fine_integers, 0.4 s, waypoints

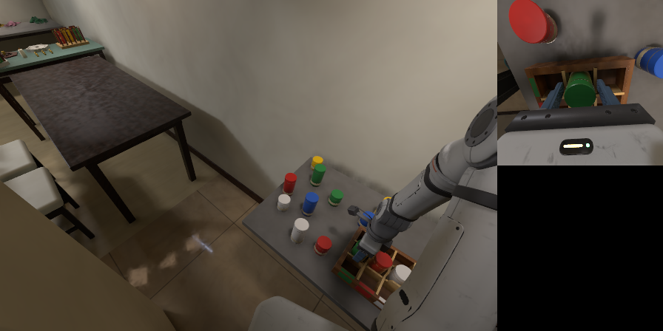R 434 -32 64, 0 1 -100, 95 -31 0, 65. Base. Camera -3 184 773, 64 30 -71, 42 -91 0
43432,-3207,6372,-25419,-18403,-88,6451,0,0,0

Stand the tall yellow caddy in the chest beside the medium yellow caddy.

43427,-3203,8458,-25416,-18401,-79,6450,4,0,-1
